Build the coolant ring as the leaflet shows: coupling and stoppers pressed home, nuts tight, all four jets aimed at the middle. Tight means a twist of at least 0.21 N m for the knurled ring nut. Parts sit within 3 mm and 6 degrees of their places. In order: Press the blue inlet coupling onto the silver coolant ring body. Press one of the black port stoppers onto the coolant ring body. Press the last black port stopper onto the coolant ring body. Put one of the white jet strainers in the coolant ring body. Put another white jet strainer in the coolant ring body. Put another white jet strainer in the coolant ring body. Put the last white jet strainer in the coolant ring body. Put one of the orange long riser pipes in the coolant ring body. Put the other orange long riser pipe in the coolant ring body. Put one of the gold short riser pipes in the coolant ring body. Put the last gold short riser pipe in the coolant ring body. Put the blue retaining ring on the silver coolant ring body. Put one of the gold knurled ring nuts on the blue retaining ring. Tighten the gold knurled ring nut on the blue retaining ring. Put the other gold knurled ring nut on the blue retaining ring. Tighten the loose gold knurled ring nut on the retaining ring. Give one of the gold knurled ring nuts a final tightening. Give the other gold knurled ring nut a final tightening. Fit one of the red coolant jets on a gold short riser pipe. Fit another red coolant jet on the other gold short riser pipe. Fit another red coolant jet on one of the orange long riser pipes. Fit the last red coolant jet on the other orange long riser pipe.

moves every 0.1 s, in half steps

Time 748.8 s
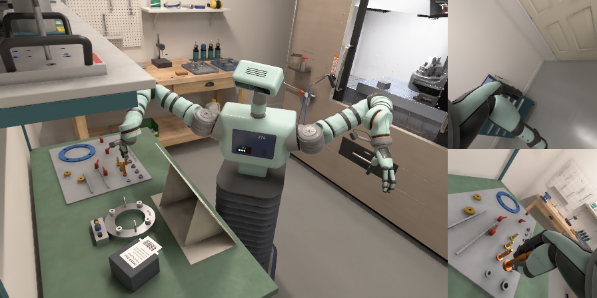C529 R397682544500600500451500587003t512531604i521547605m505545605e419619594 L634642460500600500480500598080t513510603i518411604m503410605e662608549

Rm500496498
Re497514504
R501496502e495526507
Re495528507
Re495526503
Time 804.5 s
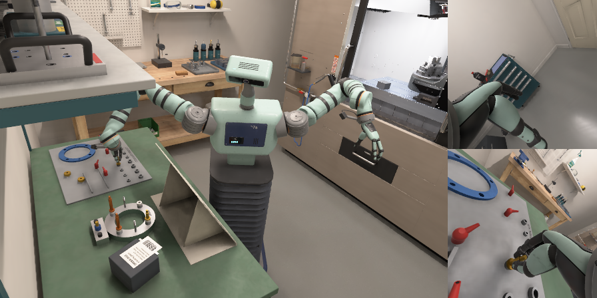C529 R376706576500600500500500600004t513531604i520548605m505548605e408615598 L644642507500600500457500590080t513510603i518411604m503410605e649608601

R500470502t501513496i499492498
R503452497i499492497
R515442478500498500500t501514495m500494497
R528442456500496500500t502515494i498492496m500493496
R541460432502494500500t502516494m500492496e493496481
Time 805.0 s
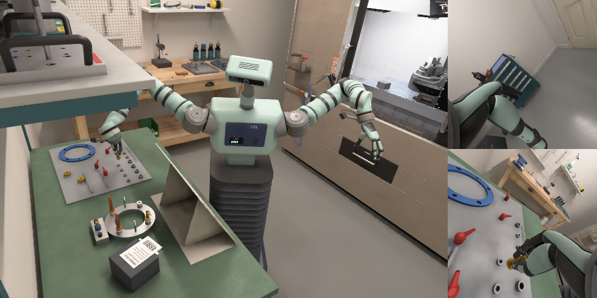C529 R379695571500600500498500600003t513532604i521546605m505548605e411610599 L644642508500600500457500590080t513510603i518411604m503410605e649608601

R549480416502492500500e479510466
R553492406500490500500t502515494e473516451
R555496406500490498500e471518441
R555498406500492498500e471522435
R555498408500492500500e472526431
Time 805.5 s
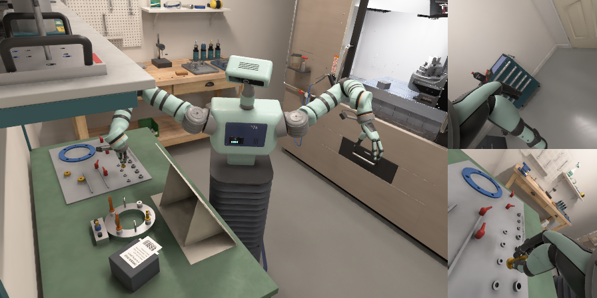C529 R393692546500600501490499599003t513532604i521547605m505548605e404614586 L644642507500600500457500590080t513510603i518411604m503410605e649608601

R557498407500490500500
R555496408498490499500
R555498408498492499500
R556498410500492498500
R552498413500492500500
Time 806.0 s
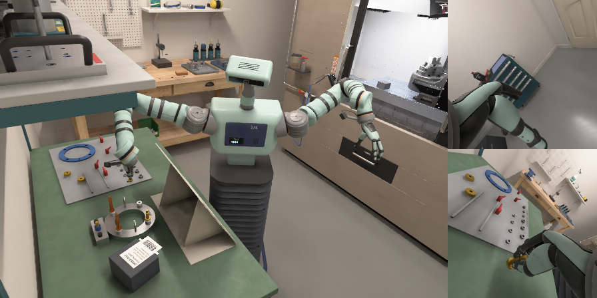C529 R408692520500600501481499598003t513533604i521547605m505548605e400623562 L644642507500600500457500590080t513510603i518411604m503410605e649608601

R549496418498492500500
R544496427498492499500
R540498436498492499500
R534502446
R528504456
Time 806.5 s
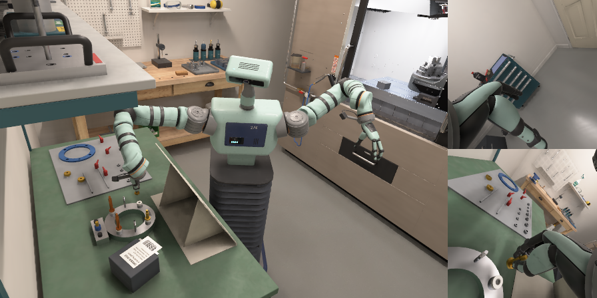C529 R420693500500600500475500597003t513533604i521547605m505548605e403630542 L644642507500600500457500590080t513510603i518411604m503410605e649608601

R517512471
R509516485
R503510495
hold
hold
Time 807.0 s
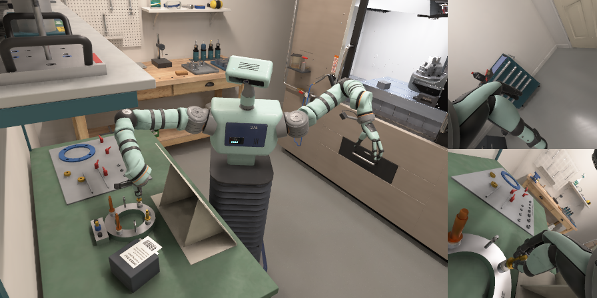C529 R422696495500600500475500597003t513533604i521547605m505548605e405632537 L644642507500600500457500590080t513510603i518411604m503410605e649608601

hold
hold
hold
hold
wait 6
R500498502504500499500
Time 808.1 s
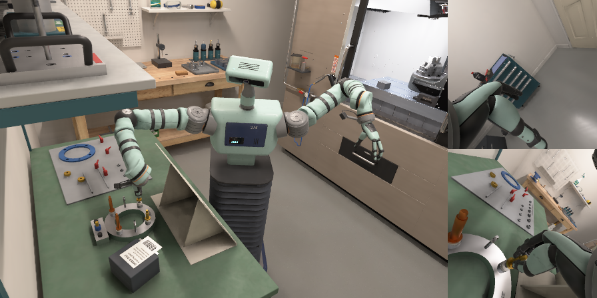C529 R422696495500600500475500597003t513533604i521547605m505548605e405632537 L644642507500600500457500590080t513510603i518411604m503410605e649608601

R500502498508500498500
R500504498507500496500
R500506500
R500506502
R500504502
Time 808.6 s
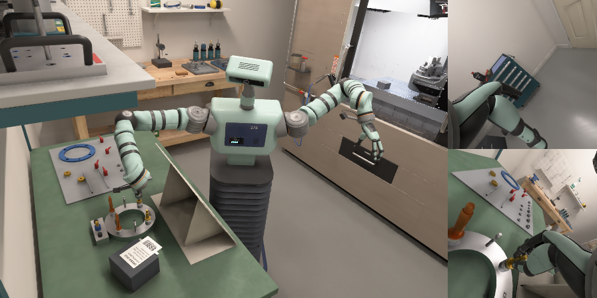C529 R422698495502600505475496597003t513533604i521547605m505548605e406633535 L644642507500600500457500590080t513510603i518411604m503410605e649608601

R500504502
R500506502
hold
R500500502
hold
hold
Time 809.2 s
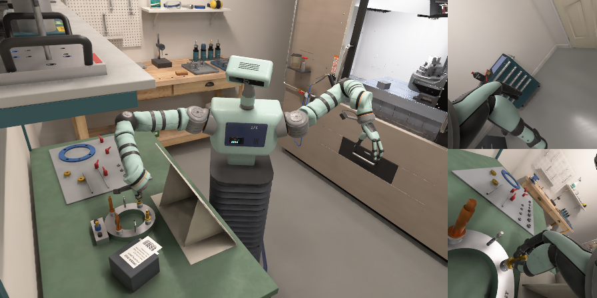C529 R422699495502600504475496597003t513533604i521547605m505548605e406634535 L644642507500600500457500590080t513510603i518411604m503410605e649608601

hold
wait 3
Rt501507498i498496499m500495498
Rt500499500i500499500m500499500
Ri500501500m500501500
Rt500499500i500501500m500502500
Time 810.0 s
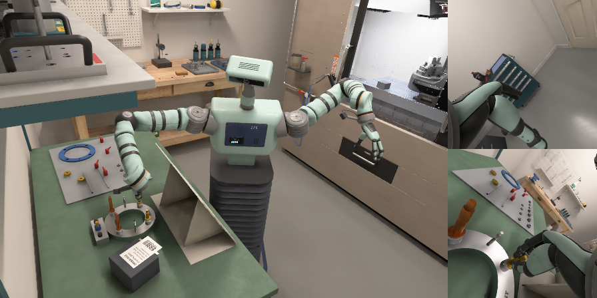C529 R422699495502600504475496597005t513530605i521547605m505549605e406634535 L644642507500600500457500590080t513510603i518411604m503410605e649608601

Rt500499500i500502500m500503500
Rt500498500i500503500m500503500
Rt500490500i501509500m500509500
Ri499510500m500509500
Ri499507500m500506500
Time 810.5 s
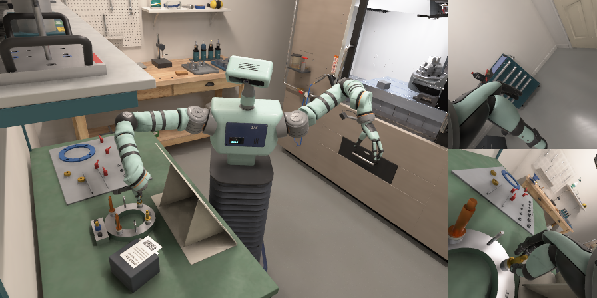C529 R422699495502600504475496597020t513524605i521556605m505557605e406634535 L644642507500600500457500590080t513510603i518411604m503410605e649608601

hold
hold
hold
R499490502
R500480502
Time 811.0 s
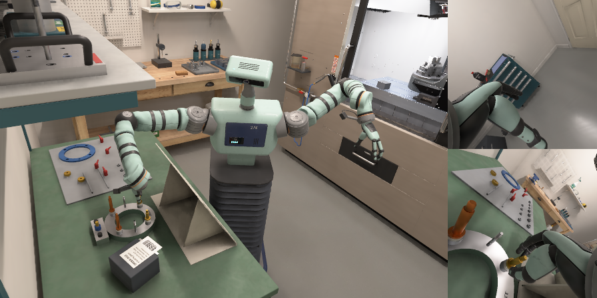C529 R422698495502600504475496597026t513520605i520558605m505559605e406634535 L644642507500600500457500590080t513510603i518411604m503410605e649608601

R500468502
R499460502
R500458502
R500460502
R500460502
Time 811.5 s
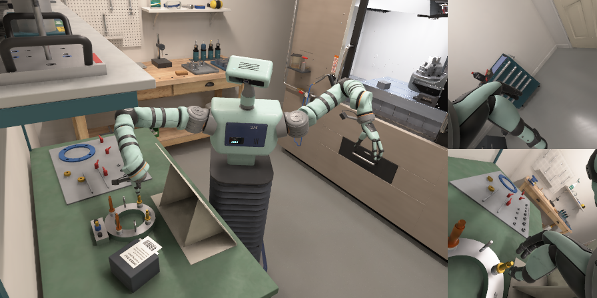C529 R422688495502600504475497597026t513520605i520558605m505559605e406629536 L644642507500600500457500590080t513510603i518411604m503410605e649608601

R500456502e507468502
R500456502e509464502
R500460502e508472500
R500472502e506480500
hold
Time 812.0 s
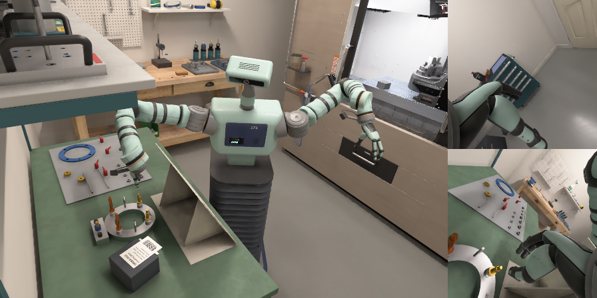C529 R422679495502600504475497597026t513520605i520558605m505559605e408621537 L644642507500600500457500590080t513510603i518411604m503410605e649608601

hold
hold
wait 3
R499498504
hold
hold
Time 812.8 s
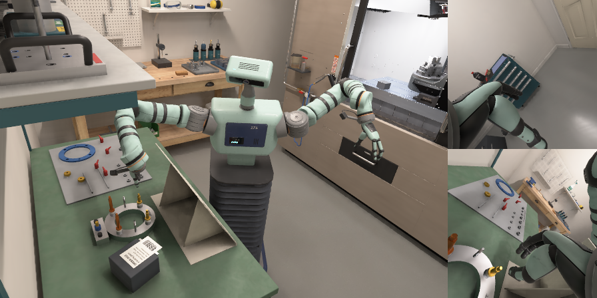C529 R422679495502600504475496597026t513520605i520558605m505559605e408621538 L644642507500600500457500590080t513510603i518411604m503410605e649608601

R500496502
B500500499
B503502490
B508506473
B512510456
B515512446
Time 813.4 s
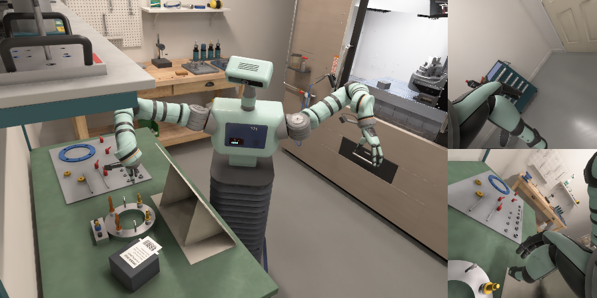C529 R416679503503600504485496599026t513520605i520558605m505559605e407621544 L638642493500600500466500594080t513510603i518411604m503410605e652608588

B516512443
B515511447
B512509458
R497498508500500500500 B507506475
hold
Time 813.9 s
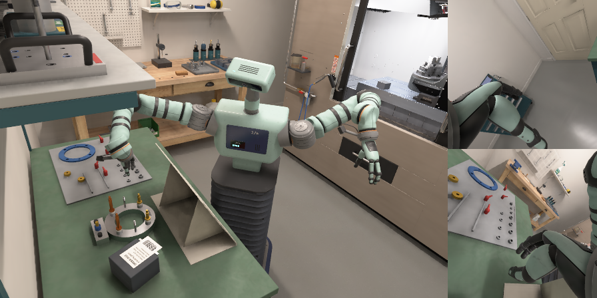C529 R410679514503600504499496600026t513520605i520558605m505559605e406621559 L627642471500600500481500598080t513510603i518411604m503410605e656608561

hold
hold
hold
hold
hold
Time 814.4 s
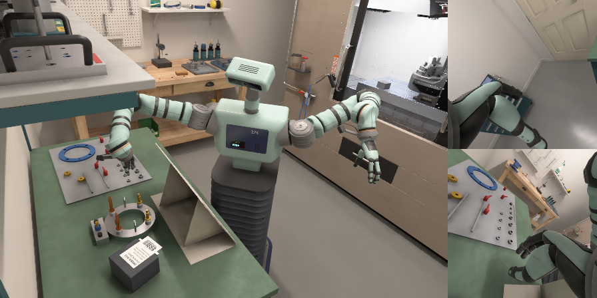C529 R409679514503600504499496600026t513520605i520558605m505559605e406621559 L627642471500600500480500598080t513510603i518411604m503410605e656608561

hold
hold
R482502512t500498500i500502500m500501500
R460508519t500493500i500507500m500507500
R443514524500492500500t500490500i500510500m500509500
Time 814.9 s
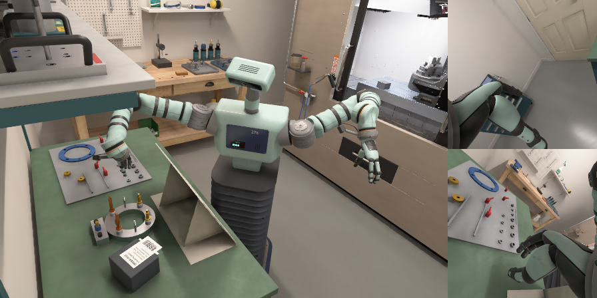C529 R404681517503600504499496600033t513517605i520562605m505563605e405621561 L628642472500600500480500598080t513510603i518411604m503410605e656608561

R429516529498484501500m500508500
R420518536498478501500
R414522539498474501500
R410522539496472502500
R408522540497472504500
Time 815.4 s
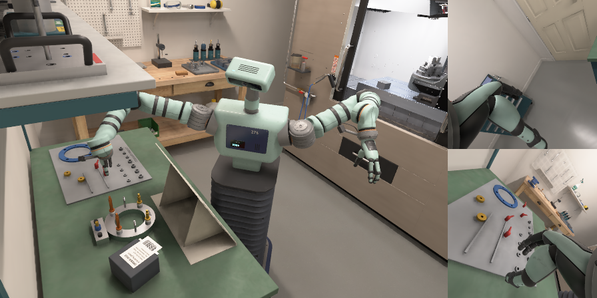C529 R380687526503600503476498597046t513510605i520568605m505569605e404622569 L627642472500600500480500598080t513510603i518411604m503410605e656608561

R410522539499472503500
R410522539498472501500
R410522539496472502500
R408520540497470504500
R408520540497470504500
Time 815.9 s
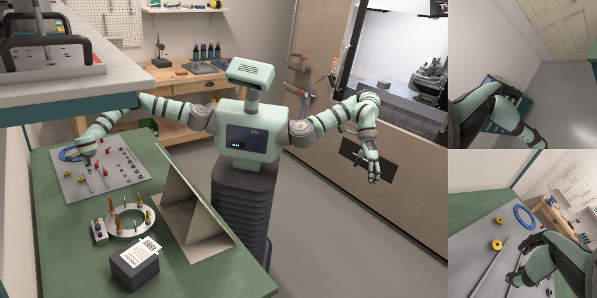C529 R355694537502600503451499587046t513510605i520569605m505569605e403625574 L627642472500600500480500598080t513510603i518411604m503410605e656608561

R410520539496472502500
R415520537496474502500
R420518534496476505500
R429516529496478505500
R437514527497480504500
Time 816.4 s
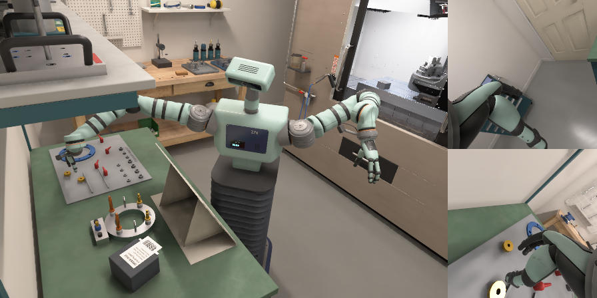C529 R333700546501600501433500574046t513510605i520569605m505569605e402629574 L627642472500600500480500598080t513510603i518411604m503410605e656608561

R447512524499486503500
R456510519
R468510513498498501500
R480510509
R489506506
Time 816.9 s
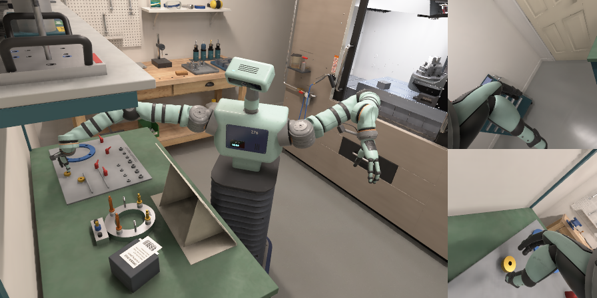C529 R323704550501600500430500571046t513510605i520569605m505569605e401636569 L627642471500600500480500598080t513510603i518411604m503410605e656608561

hold
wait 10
R503496501
hold
R503494501
hold
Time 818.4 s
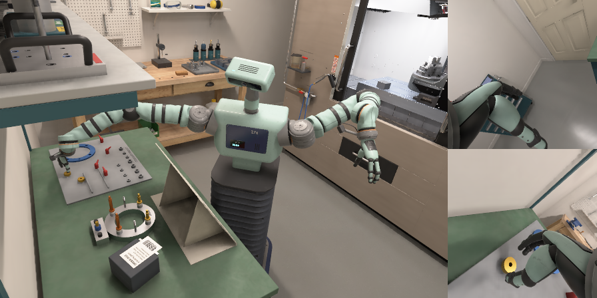C529 R323704550500600500430500571046t513510605i520569605m505569605e401636568 L627642472500600500480500598080t513510603i518411604m503410605e656608561

hold
hold
R504510503t500502500i500499500m500499500
R505522504t500507500i500497500m500497500e501504493
R502524504t500503500i500498500m500498500
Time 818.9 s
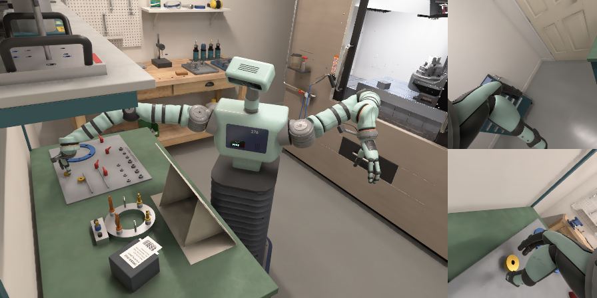C529 R323708550500600500430500571041t513513605i520567605m505567605e401637568 L627642472500600500480500598080t513510603i518411604m503410605e656608561

R501520502t500504500i500498500m500498500
R502516504t500509499i499495500m500495499
R503510501t500501500i500499500m500499500
R503504501t500498500i500499500m500499500
hold
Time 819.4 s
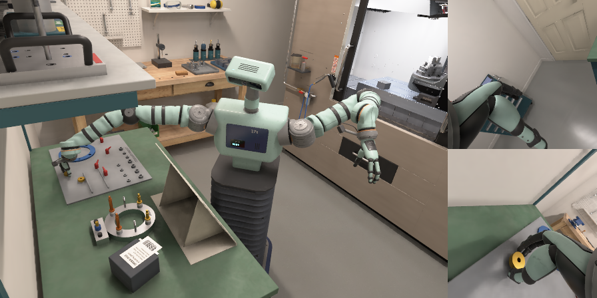C529 R323712550500600500430500571036t513516604i520564605m505564605e401639566 L627642472500600500480500598080t513510603i518411604m503410605e656607561

hold
hold
Rt500503500i500497500m500497500
Rt500505500i500495500m500495500
Ri500495500m500495500
Rt500504500i500495500m500495500
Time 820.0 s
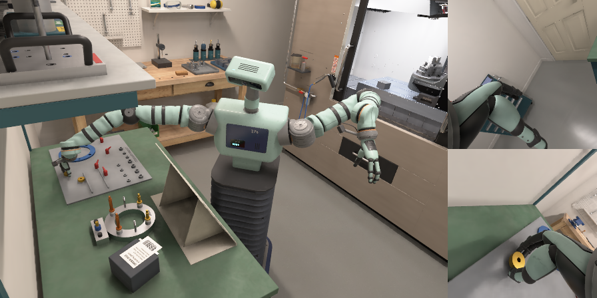C529 R323712550500600500430500571029t513519604i520560605m505560605e401639566 L627642472500600500480500598080t513510603i518411604m503410605e656607561

Rt500504500i500495500m500495500
Rt500504500i500495500m500495500
Rt500501500i500499500m500499500
Rt501508498i499496499m500497499
Rt501516496i499493498m500494497
Rt502521493i499490497m500491496
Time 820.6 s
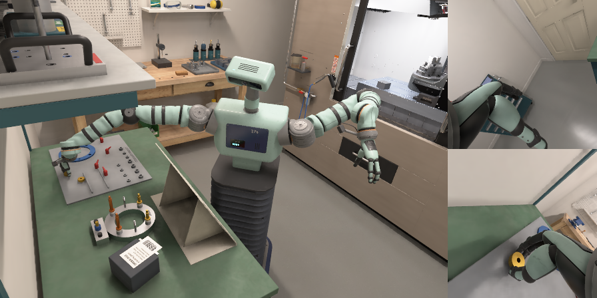C529 R323712550500600500430500571023t513521604i520557606m505557605e401639566 L627642472500600500480500598080t513510603i518411604m503410605e656607561

Rt502519494i499490497
Rt502520494i498489497m500490497
R501492502i498488497
R501486502
R503468501
